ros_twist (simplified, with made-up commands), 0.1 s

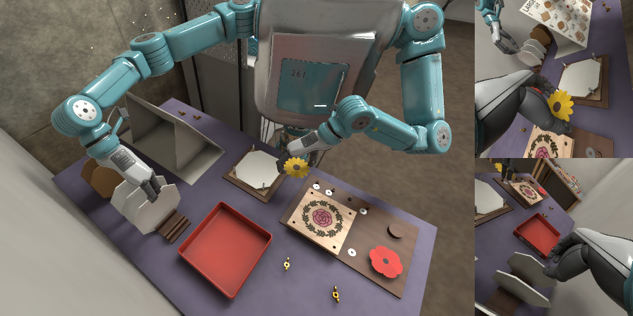R 597 -358 177, -1 -3 -100, 38 92 -3, 18, tips 15 30 124, 21 63 126, 4 64 125. L 383 -4 107, 0 0 -100, -38 93 0, 72, tips 16 -1 124, 21 -89 125, 4 -89 125. Base. Camera 830 -54 656, -61 -18 -77, -25 97 -3

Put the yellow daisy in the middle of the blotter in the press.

right_twist: {linear: {x: 0.000, y: 0.000, z: 0.000}, angular: {x: 0.00, y: 0.00, z: 0.00}}
right_gripper: {position: 0.019}
right_thumb: {thumb_x: 0.000, thumb_y: 0.000, thumb_z: 0.000}
right_index: {index_x: 0.000, index_y: 0.000, index_z: 0.000}
right_middle: {middle_x: 0.000, middle_y: 0.000, middle_z: 0.000}
left_twist: {linear: {x: -0.065, y: -0.217, z: 0.005}, angular: {x: 0.00, y: 0.00, z: 0.00}}
left_gripper: {position: 0.057}
left_thumb: {thumb_x: 0.000, thumb_y: 0.000, thumb_z: 0.000}
left_index: {index_x: 0.000, index_y: 0.000, index_z: 0.000}
left_middle: {middle_x: 0.000, middle_y: 0.000, middle_z: 0.000}
cmd_vel: {linear: {x: 0.000, y: 0.000}, angular: {z: 0.00}}
